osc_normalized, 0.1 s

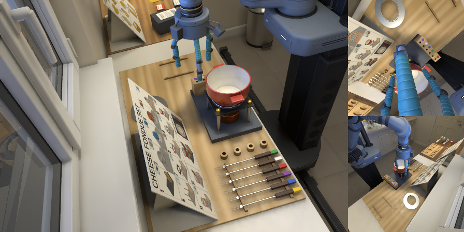R 511 169 1050, 2 -1 -100, -7 -100 1, 106. Base. Camera 694 929 1662, -7 -68 -73, -96 24 -13

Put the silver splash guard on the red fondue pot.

[0.137, -0.072, -0.017, 0.007, 0.005, -0.048, -0.66, 0.000, 0.000, 0.000]
